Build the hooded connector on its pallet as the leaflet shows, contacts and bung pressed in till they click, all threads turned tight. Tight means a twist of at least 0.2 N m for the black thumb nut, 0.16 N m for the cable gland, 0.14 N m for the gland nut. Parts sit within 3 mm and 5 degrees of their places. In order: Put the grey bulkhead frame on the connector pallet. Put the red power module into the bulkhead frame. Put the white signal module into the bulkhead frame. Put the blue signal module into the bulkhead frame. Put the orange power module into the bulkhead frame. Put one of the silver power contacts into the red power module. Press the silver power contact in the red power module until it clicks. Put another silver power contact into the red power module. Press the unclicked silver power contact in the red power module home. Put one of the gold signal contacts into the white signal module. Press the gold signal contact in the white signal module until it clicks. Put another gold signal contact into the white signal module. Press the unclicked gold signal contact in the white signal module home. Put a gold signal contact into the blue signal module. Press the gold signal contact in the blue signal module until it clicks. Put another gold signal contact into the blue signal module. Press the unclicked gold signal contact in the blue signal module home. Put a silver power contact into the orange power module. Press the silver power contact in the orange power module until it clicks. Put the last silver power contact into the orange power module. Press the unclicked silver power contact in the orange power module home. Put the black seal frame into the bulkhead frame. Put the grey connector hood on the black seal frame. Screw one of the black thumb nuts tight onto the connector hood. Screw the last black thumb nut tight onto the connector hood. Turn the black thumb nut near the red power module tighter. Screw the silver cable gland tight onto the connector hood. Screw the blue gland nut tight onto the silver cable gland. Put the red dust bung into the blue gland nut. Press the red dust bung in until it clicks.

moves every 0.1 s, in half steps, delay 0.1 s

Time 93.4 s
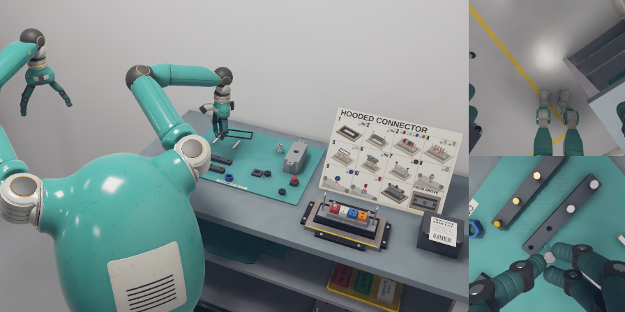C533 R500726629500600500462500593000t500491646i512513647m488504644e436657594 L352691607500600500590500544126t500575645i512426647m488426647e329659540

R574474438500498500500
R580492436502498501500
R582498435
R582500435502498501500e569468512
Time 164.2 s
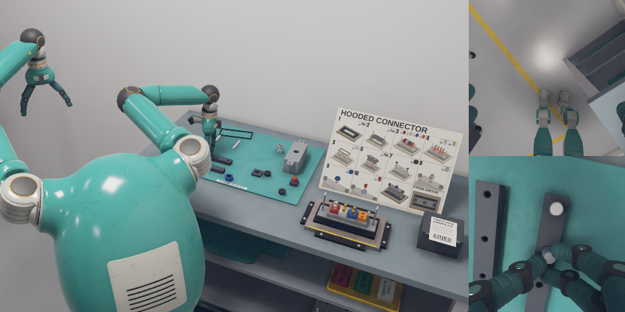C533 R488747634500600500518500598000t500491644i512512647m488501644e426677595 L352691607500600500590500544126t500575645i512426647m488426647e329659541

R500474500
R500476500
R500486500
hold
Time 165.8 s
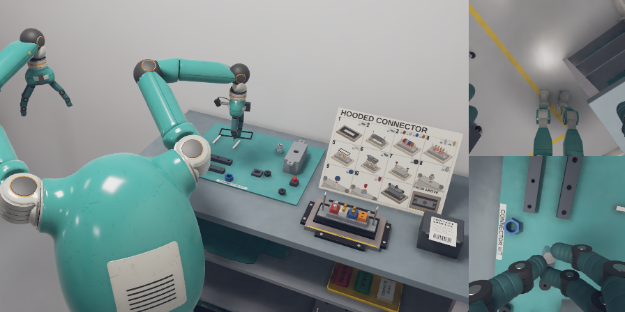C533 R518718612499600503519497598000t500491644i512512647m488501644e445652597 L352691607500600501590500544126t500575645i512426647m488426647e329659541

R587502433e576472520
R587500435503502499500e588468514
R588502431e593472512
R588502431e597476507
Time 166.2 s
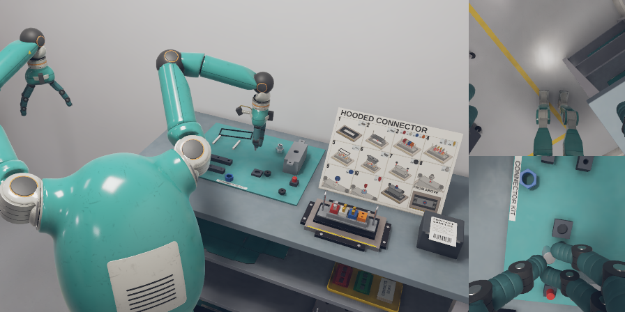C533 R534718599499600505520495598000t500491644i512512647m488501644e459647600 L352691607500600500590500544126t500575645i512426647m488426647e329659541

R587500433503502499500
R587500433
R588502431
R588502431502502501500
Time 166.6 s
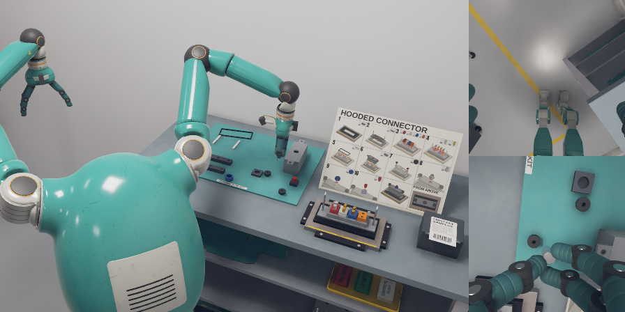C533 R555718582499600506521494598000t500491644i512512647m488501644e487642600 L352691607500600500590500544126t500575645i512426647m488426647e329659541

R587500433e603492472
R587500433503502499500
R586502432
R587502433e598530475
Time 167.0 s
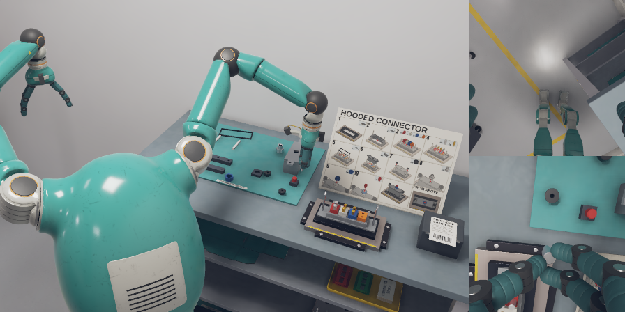C533 R572718569499600508522492597000t500491644i512512647m488500644e504641595 L352691607500600500590500544126t500575645i512426647m488426647e329659541

R587502433503500499500e598544475
R587502433503502499500e597548466
R587504433503502499500e597558461
R587510433503502499500t500509497i500485494e594564453
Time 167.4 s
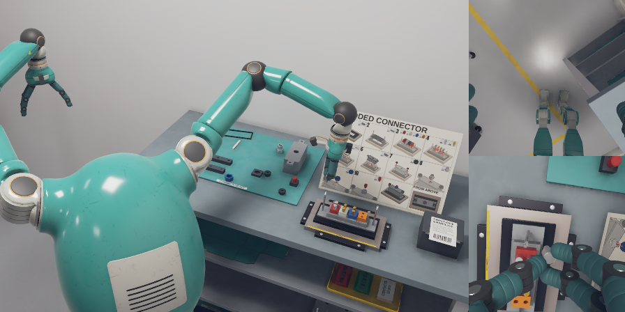C533 R593719553499600510523491597000t500491644i512512647m488500644e531653586 L352691607500600500590500544126t500575645i512426647m488426647e329659541

R586520432503502499500
R575534441
R566544448
R551548461503502499500
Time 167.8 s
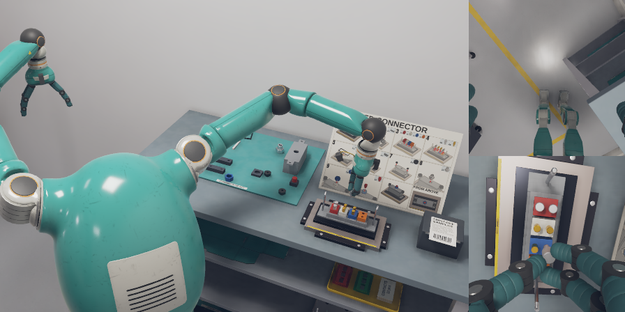C533 R608724541499599511524490597000t500491645i512511647m488500644e545663576 L352691607500600500590500544126t500575645i512426647m488426647e329659541

R536544472
R523536482
R515524491
R508512497
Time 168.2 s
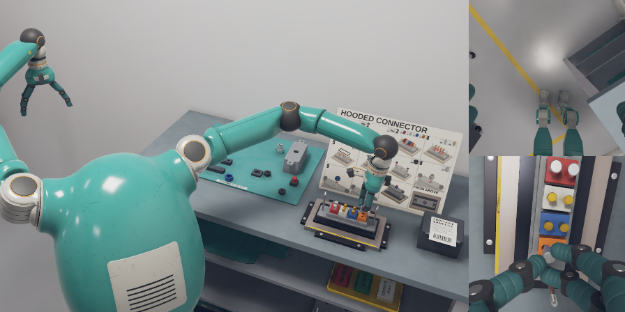C533 R616733535499599512524489596000t500491645i512511647m488500644e553674566 L352691607500600500590500544126t500575645i512426647m488426647e329659541

R503504499501500498500
hold
Rt500510495i500484493m500497498
hold
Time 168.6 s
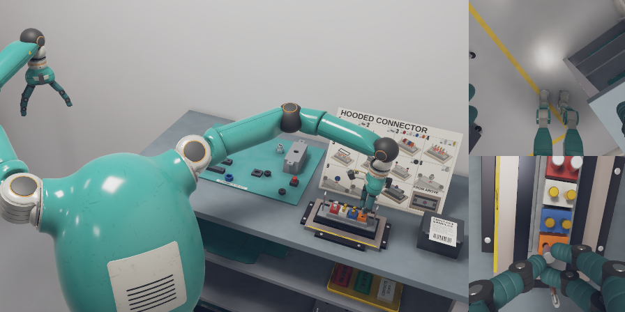C533 R616733535499599512524488596000t500491645i512511647m488500644e553674566 L352691607500600500590500544126t500575645i512426647m488426647e329659541

R500504500496500498500
R501506503493500497500
R501508503
R502508501
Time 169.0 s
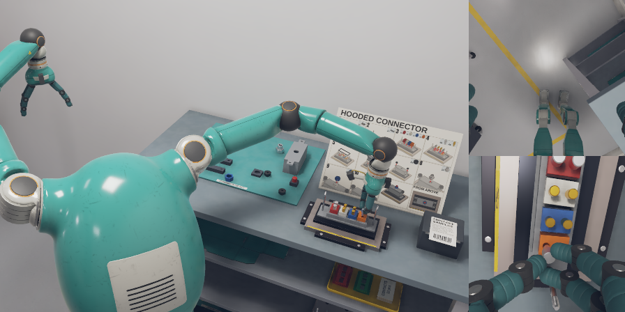C533 R616734535501600509524491597000t500491645i512511647m488500643e552673568 L352691607500600500590500544126t500575645i512426647m488426647e329659541

R501508498
R500508500
R500508500
R500510500
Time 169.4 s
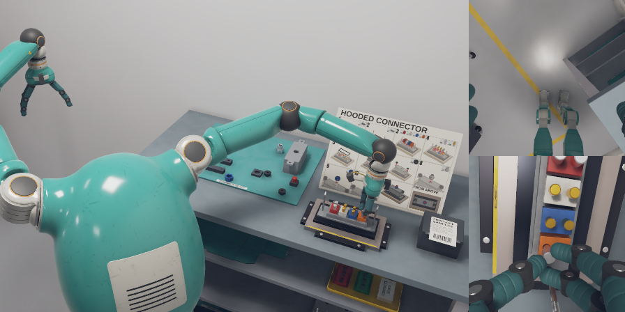C533 R616736535501600509524491597000t500491645i512511647m488500643e552673568 L352691607500600500590500544126t500575645i512426647m488426647e329659541

R500512500
R500512500499500502500
R500510500
hold
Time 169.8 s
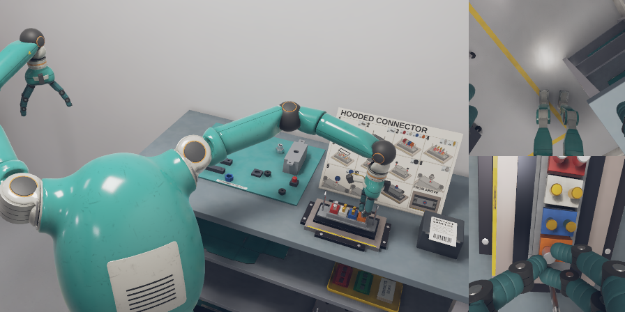C533 R616737535500600509524492597000t500491644i512512647m488500643e552673567 L352691607500600500590500544126t500575645i512426647m488426647e329659541

hold
R500502500t500505499i500492497m500498500
R500500500t500501500i500499500m500499500
Rt500499500i500501500m500502500
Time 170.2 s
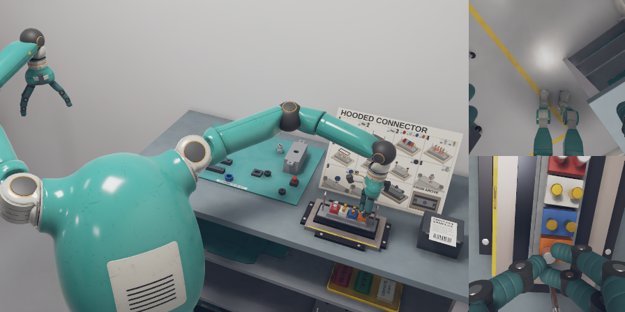C533 R616737535500600509524492597000t500490645i512512647m488500644e552673567 L352691607500600500590500544126t500575645i512426647m488426647e329659541

R500498500t500497500i500503500m500503500
R499488502496500500500t500496500i500503500m500504500
R500478504489500500500t500493500i500506500m500510501
R501474513487500499500i500504500m500512502
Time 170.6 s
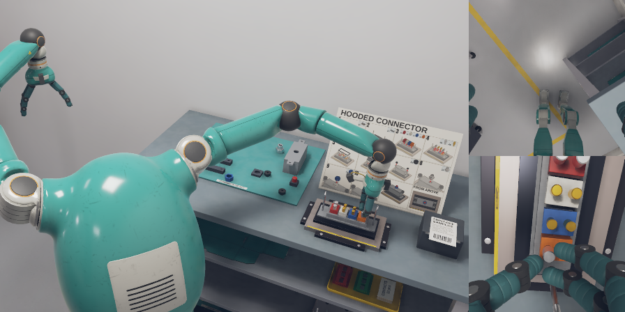C533 R616735535500600505524495597008t500486645i512516647m488505644e551672568 L352691607500600500590500544126t500575645i512426647m488426647e329659541

R501476522489500500500i500501499m500511502
R502488527m500507502
R500500526
R500508515m500502501
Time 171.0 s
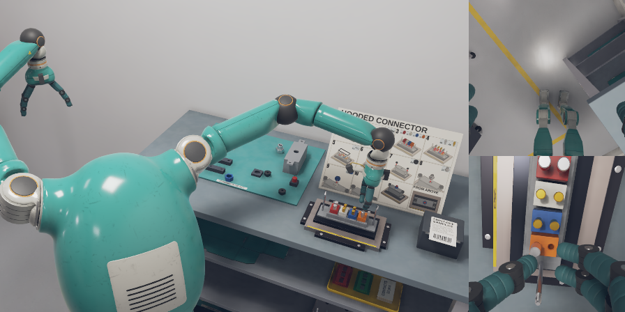C533 R616732540500600500524500597017t500482645i512517646m488515646e549669571 L352691607500600500590500544126t500575645i512426647m488426647e329659541

R500512504t500499500
R500514500
R499514497m500501500
R499512497
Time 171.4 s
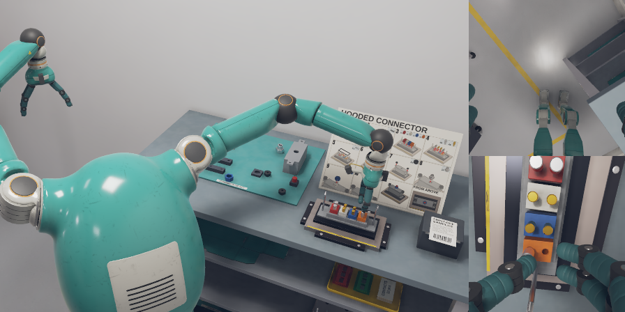C533 R616735541500600500524500597018t500482645i512517646m488517646e549669571 L352691607500600500590500544126t500575645i512426647m488426647e329659541

R499514497t500499501
R499518497
R499520497
Rt500497502
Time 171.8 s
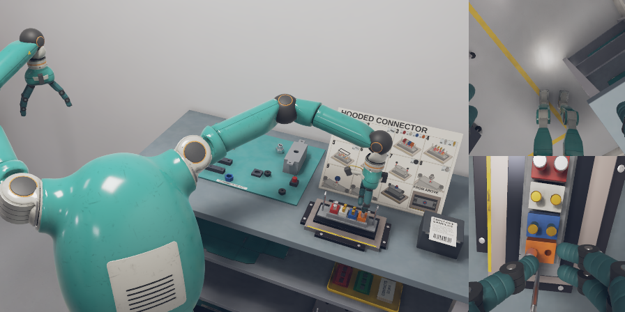C533 R616736540501600500524500597016t500484644i512517646m488517646e549669571 L351691607500600500590500544126t500575645i512426647m488426647e329659541

R501514498t500496502
Rt500495503
Rt500494503
R500508500t500493503
R500500500
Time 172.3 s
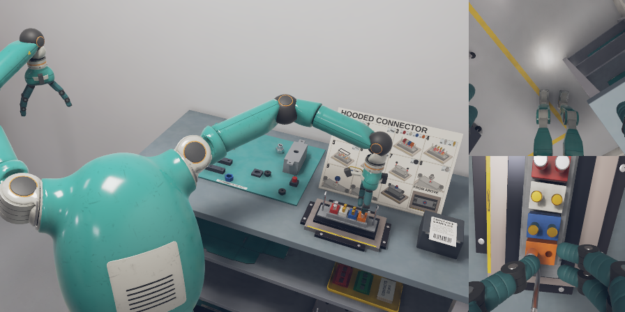C533 R616736540500600500524500597016t500484645i512517646m488517646e549669571 L351691607500600500590500544126t500575645i512426647m488426647e329659541

R497488501t500490503i500502500m500502500
R480476511500498500500t500491502
R460466527500496500500t500498499
R437460545500494500500t500503498e446448551
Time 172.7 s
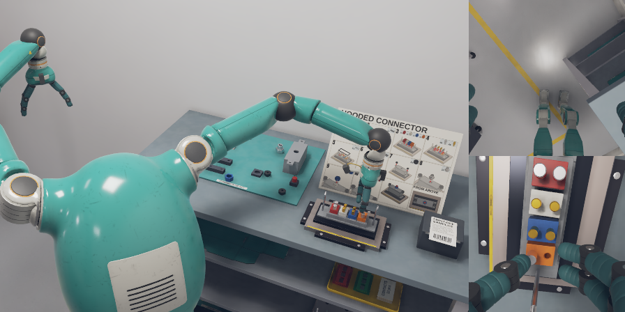C533 R613733542500600500523500597026t500475647i512518646m488519646e548667573 L352691607500600500590500544126t500575645i512426647m488426647e329659541

R421456557500494500500
R409456565500494500500t500503499
R403462569499492502500
R399470572499492502500
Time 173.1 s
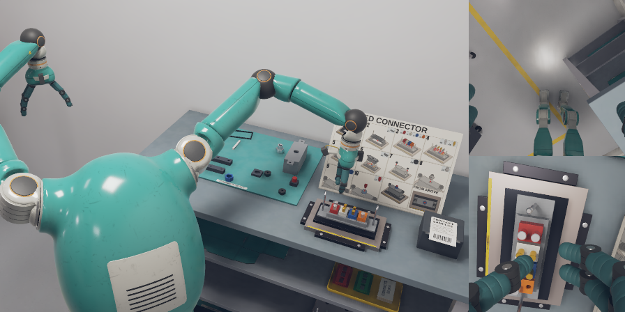C533 R593723556501600500518500598023t500479645i512519646m488519647e527652588 L352691607500600500590500544126t500575645i512426647m488426647e329659541

R399476572499492502500
R399482574499492502500
R399490574501492503500
R397496573501492503500e387482525
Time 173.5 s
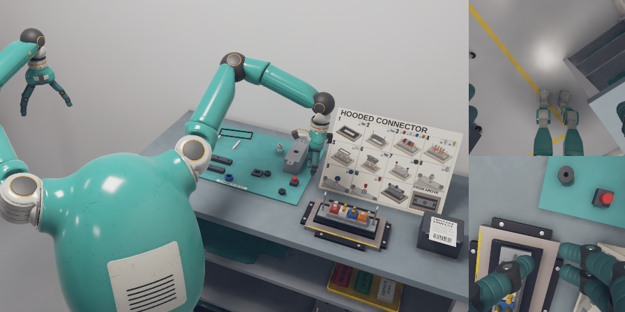C533 R574720570501600500513500599023t500479645i512519646m488519647e509646596 L352691607500600500590500544126t500575645i512426647m488426647e329659541

R398498571500492500500e385488518
R397498573500490500500
R397498573501492503500
R398498576501492503500
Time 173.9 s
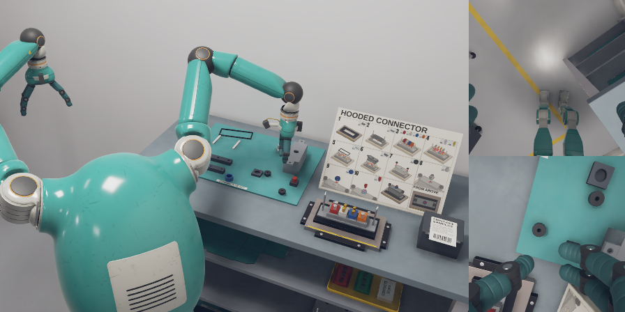C533 R549719588501600500505500600023t500479645i512519646m488519647e478645602 L352691607500600500590500544126t500575645i512426647m488426647e329659541

R399498574499492502500e388514493
R398500571499492502500e390514483
R397500573502492501500
R397502573502492501500
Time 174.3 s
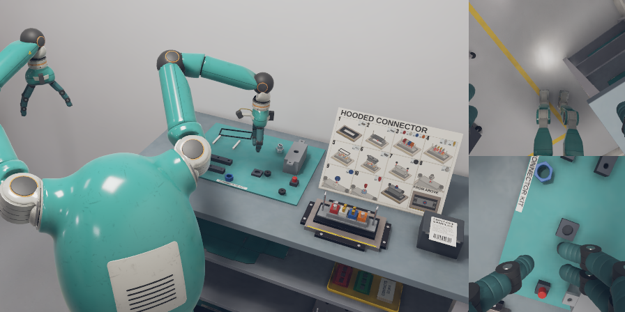C533 R527720604501600500499500600023t500479645i512519646m488519647e454649599 L352691607500600500590500544126t500575645i512426647m488426647e329659541

R399504574500490500500
R399512574499490502500e421528471
R399522572501492503500
R402532571502492501500
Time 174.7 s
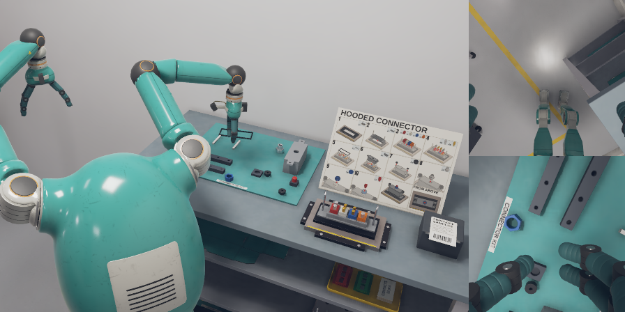C533 R508722618500600499493501600023t500479645i512519646m488519647e439655595 L352691607500600500590500544126t500575645i512426647m488426647e329659541

R405542570502492501500
R412548562502494501500e459542484
R423552554502494501500e470538489
R440550544502494501500e478536495
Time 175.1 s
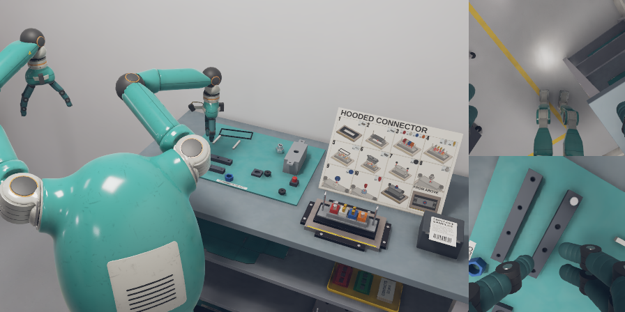C533 R488731632501600500488501599023t500479645i512519646m488519647e428664591 L352691607500600500590500544126t500575645i512426647m488426647e329659541

R453542534e487528499
R466532523501498503500
R478522515
R490510509500498500500
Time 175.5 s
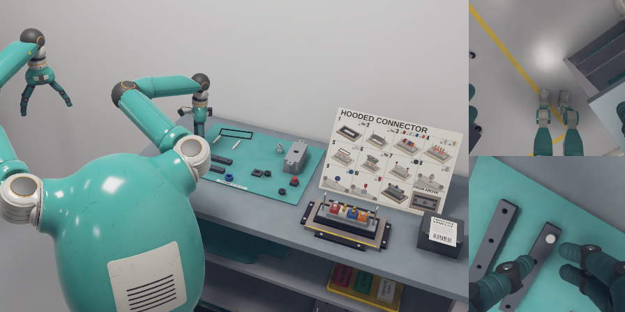C533 R479740639500600500486500599023t500479645i512519646m488519647e424671590 L352691607500600500590500544126t500575645i512426647m488426647e329659541

hold
R500500500
hold
R503502499
R503512499
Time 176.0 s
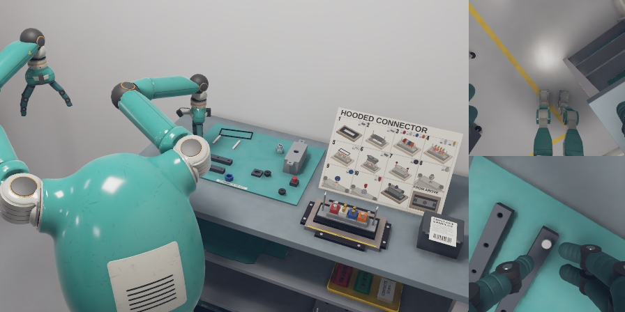C533 R478741639500600500485500599023t500479645i512519646m488519647e423672590 L352691607500600500590500544126t500575645i512426647m488426647e329659541

R500524500
R500532500
R500534500
R500528500
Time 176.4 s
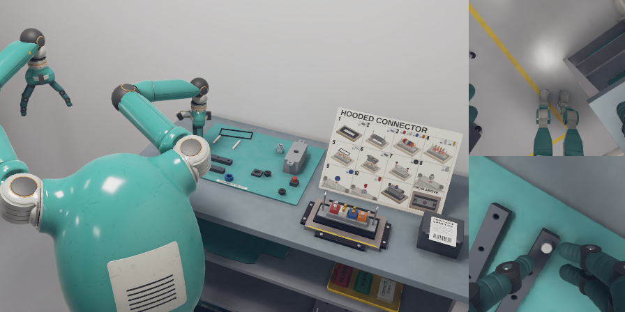C533 R478746639500600499485501599023t500479645i512519646m488519647e423675591 L352691607500600500590500544126t500575645i512426647m488426647e329659541

R500522500
hold
hold
hold
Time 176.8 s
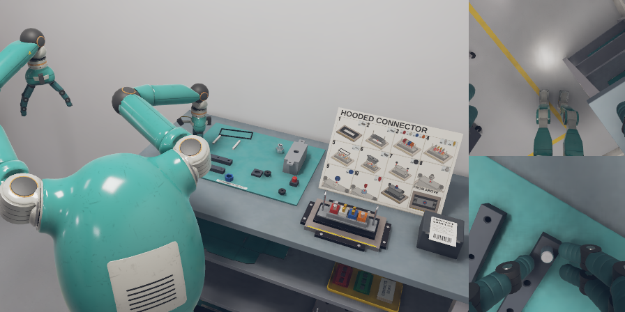C533 R478750639500600499485501599023t500479645i512519646m488519647e423677592 L352691607500600500590500544126t500575645i512426647m488426647e329659541

R500500500t500505500i500496500m500495500
hold
Ri500496500m500495500
Rt500505500i500496500m500495500
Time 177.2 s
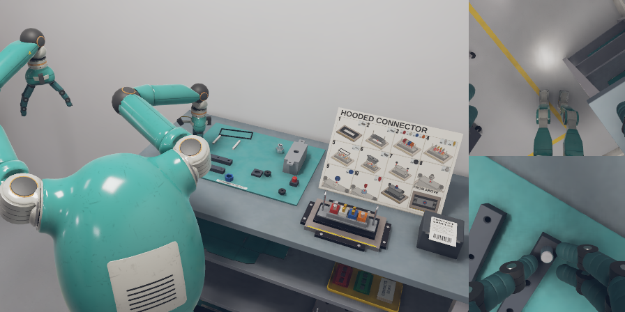C533 R478750639500600500485500599015t500484645i512516646m488515647e423677592 L352691607500600500590500544126t500575645i512426647m488426647e329659541

Ri500496500m500495500
Rt500505500i500496500m500495500
Rt500505500i500496500m500495500
Rt500499500i500501500m500495500
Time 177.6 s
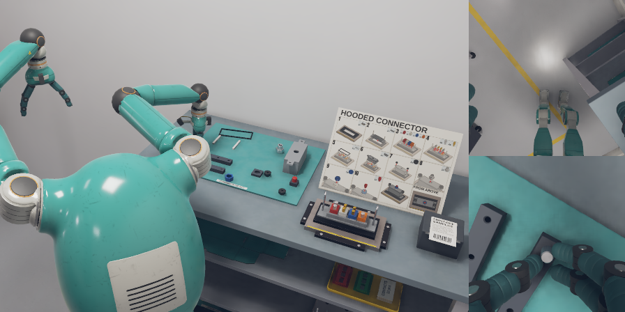C533 R478750639500600500485500599006t500488646i512512647m488510647e423677592 L352691607500600500590500544126t500575645i512426647m488426647e329659541

Rt500499500m500495500
Rt500506497i500495498m500497498
Rt500512495i500491497m500495496
Rt500515494i500488496m500493496
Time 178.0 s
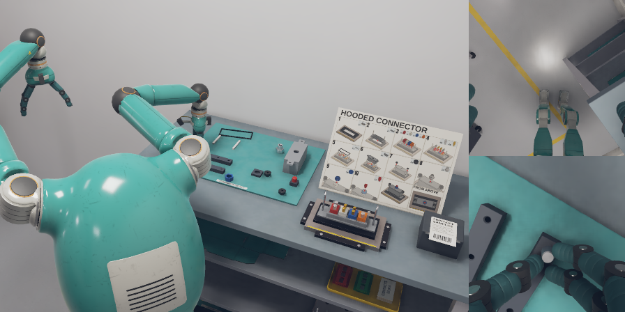C533 R478750639500600500485500599002t500490645i512512646m488505646e423677592 L352691607500600500590500544126t500575645i512426647m488426647e329659541

Rt500512495i500488495
Ri500487495
Ri500486494
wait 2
R500494500
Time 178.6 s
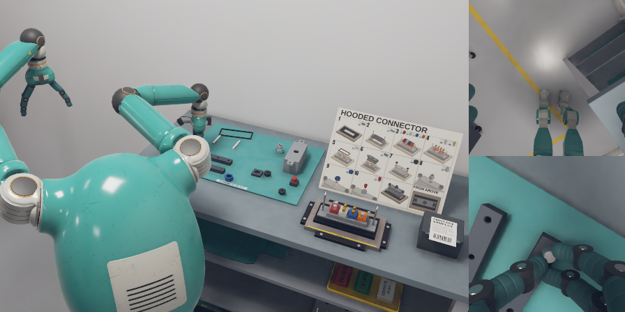C533 R478750639500600500485500599000t500492644i512513647m488501644e423677592 L352691607500600500590500544126t500575645i512426647m488426647e329659541

R500488500
R500482500
R500476500
R500474500
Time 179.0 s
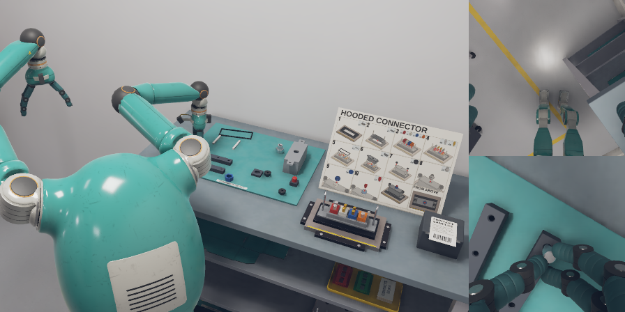C533 R478746639500600500485500599000t500492644i512513647m488501644e423675591 L352691607500600500590500544126t500575645i512426647m488426647e329659541

R500476500
R500486500
R500494500
hold
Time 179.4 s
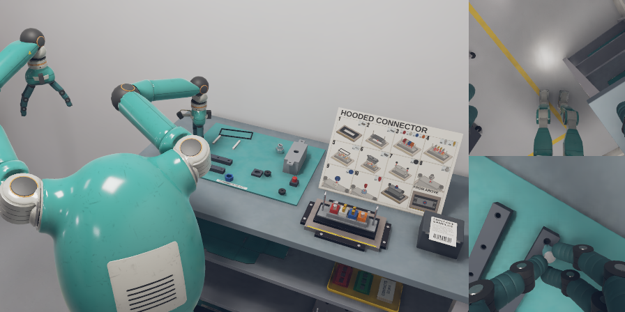C533 R478743639500600500485500599000t500492644i512513647m488501644e423674591 L352691607500600500590500544126t500575645i512426647m488426647e329659541

R500500500
R501498498
R506484496
R512466492e506474496
R522444483502500501500e509460493
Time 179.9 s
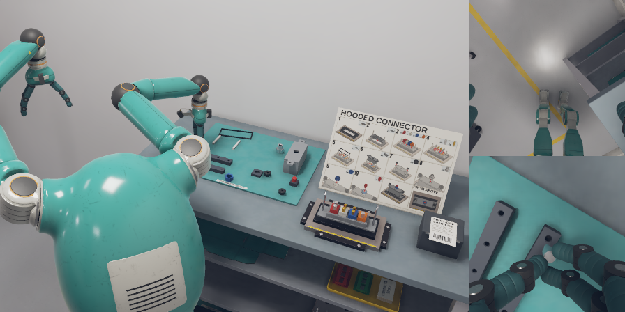C533 R479740639500600500485500599000t500492644i512513647m488501644e423673591 L352691607500600500590500544126t500575645i512426647m488426647e329659541

R535430474e514452493
R551428463e520452498
R565430456e530448502
R575444447500500500500t500509496i500485494e536450507
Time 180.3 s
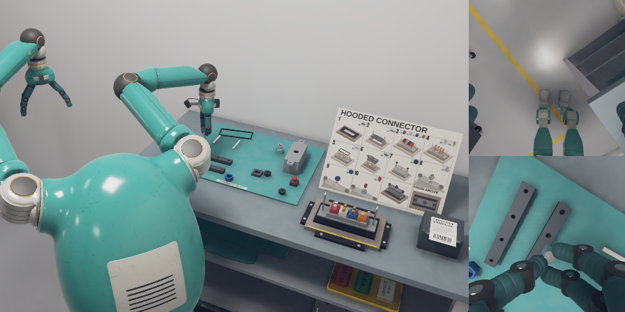C533 R490724631500600501485499599000t500492644i512513647m488501644e428661590 L352691607500600500590500544126t500575645i512426647m488426647e329659541

R584460442502500501500e543454512
R588482438e549464519 Le499498502
R590492438502498501500e556466522
R590502436e564468523
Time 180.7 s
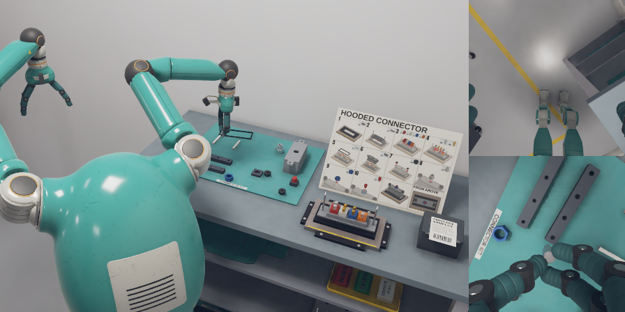C533 R506718620499600502485498599000t500492645i512512647m488501644e436653591 L352691607500600500590500544126t500575645i512426647m488426647e329658540

R590498438
R590502436500500500500
R590500436502500501500
R590500436e590470513
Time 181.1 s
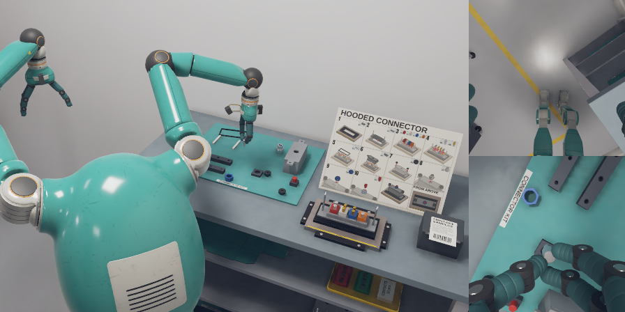C533 R527718604498600504484496599000t500492645i512512646m488501644e456645597 L352691607500600500590500544126t500575645i512426647m488426647e329659540

R590500436
R590502436503498499500
R590502436
R590500436e602484490
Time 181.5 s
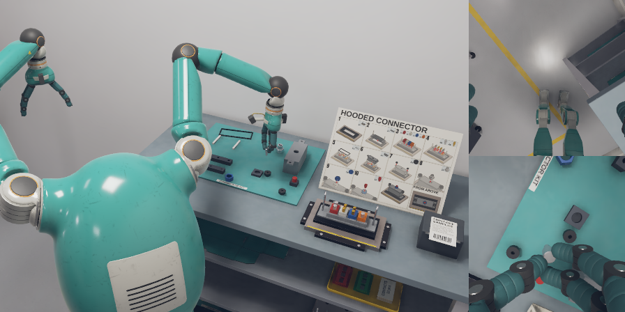C533 R547718590498600505483494598000t500492645i512512646m488501644e478640598 L352691607500600500590500544126t500575645i512426647m488426647e329659540

R590500436502500501500
R590502438
R590502438
R590502436500498500500e598526490
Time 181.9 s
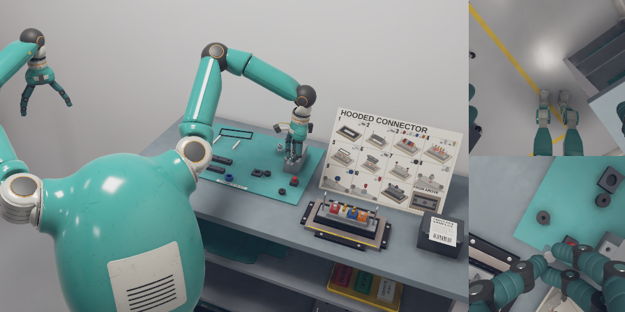C533 R566718577497600506483493598000t500492645i512512646m488501644e500639594 L352691607500600500590500544126t500575645i512426647m488426647e329659540

R590500438502498501500e598534485
R590500436e599542482
R589502436503500499500e597548476
R590502436503500499500e596548465
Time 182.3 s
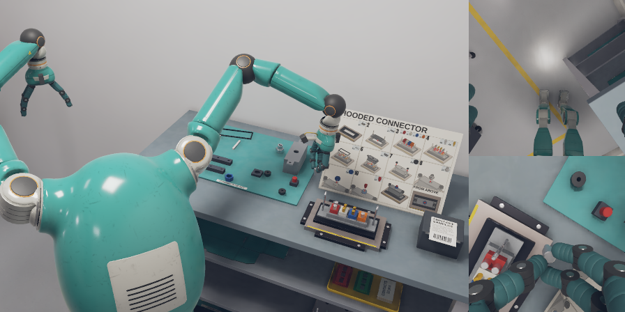C533 R583718565496600507482492598000t500492645i512512646m488501644e517645591 L352691607500600500590500544126t500575645i512426647m488426647e329659540

R590506438e593560460
R590512438503500499500e591564450
R587520439e589566440
R578534444502500501500
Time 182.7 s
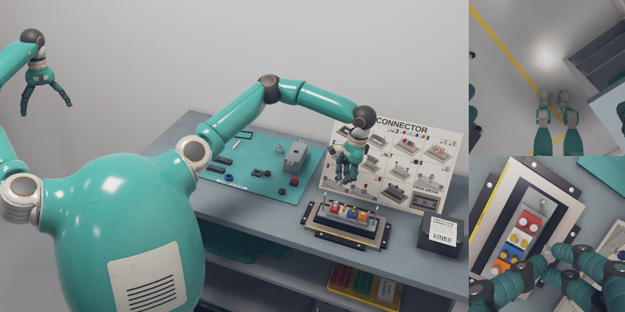C533 R605720549495599509482490598000t500492645i512512646m488501644e542661578 L352691607500600500590500544126t500575645i512426647m488426647e329659540

R569542451
R553548464
R537546475501500498500
R524536484
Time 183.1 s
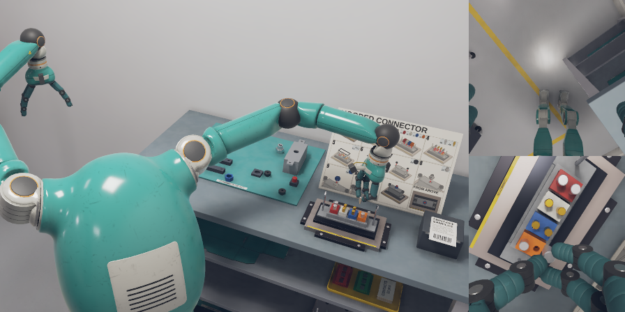C533 R616729541495599509482490598000t500492645i512512646m488501644e551671569 L352691607500600500590500544126t500575645i512426647m488426647e329659540

R515524489
R507512494501500498500t500509496i500484493
hold
hold
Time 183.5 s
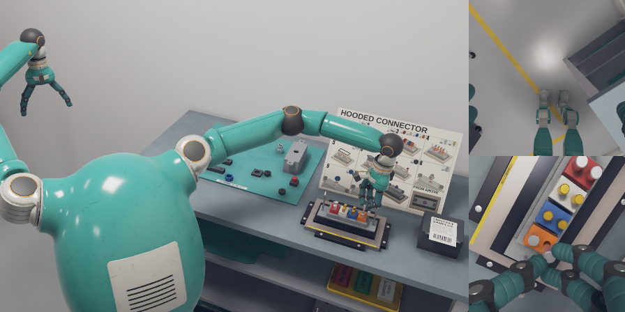C533 R619733539495599510482490598000t500492645i512512646m488501644e554675565 L352691607500600500590500544126t500575645i512426647m488426647e329659540

R499500502
hold
R499504502
R499508502499500497500
R501508503
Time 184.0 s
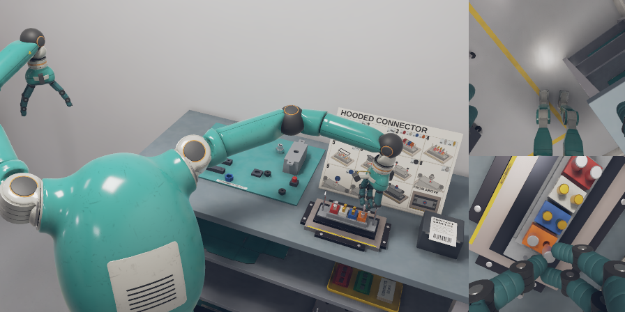C533 R619734540496599510482490598000t500492645i512512646m488501644e553675565 L352691607500600500590500544126t500575645i512426647m488426647e329659540

R501508503
R500508500
R501510498
R500510500
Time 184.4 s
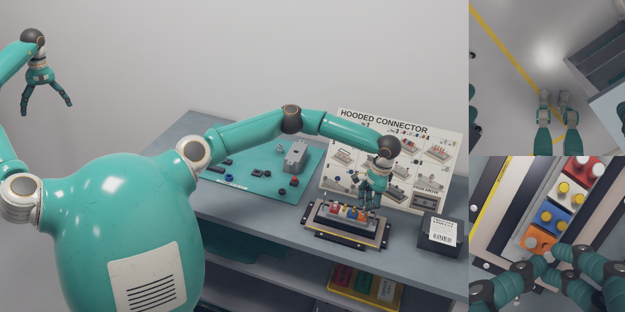C533 R619736540497600509482490598000t500492645i512512646m488501644e553675566 L352691607500600500590500544126t500575645i512426647m488426647e329659540

R500510500
R500510500
R500512500
hold
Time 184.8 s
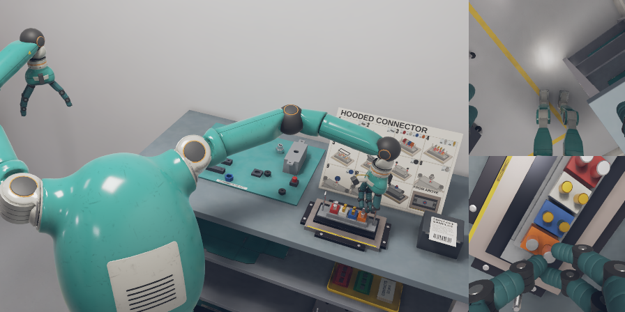C533 R619737540497600509482490598000t500492645i512512646m488501644e553675566 L352691607500600500590500544126t500575645i512426647m488426647e329659540

hold
hold
Rt500504498i500492497m500498499
R500502500t500501500i500499500m500499500
R500500500t500499500i500501500m500502500
